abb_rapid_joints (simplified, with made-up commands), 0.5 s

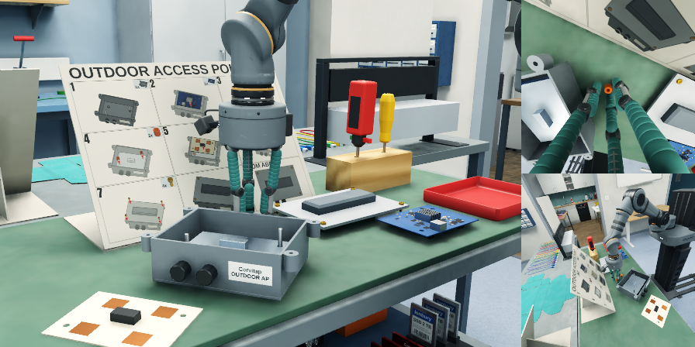R joints -32 12 49 95 -10 41 124, 577 219 27, 1 0 -100, 90 -43 0, 27. Torso joints 801. Camera -75 696 314, 77 -59 -24, -60 -80 1
MoveAbsJ [-31.8,12.2,49.1,95.0,-10.5,41.3,123.9], v10, fine, tool0;
g_MoveTo 26.7;
Set_torso [801.1];

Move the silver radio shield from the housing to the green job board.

MoveAbsJ [-33.5,10.6,37.0,96.1,-14.7,54.4,123.4], v200, fine, tool0;
g_MoveTo 34.3;
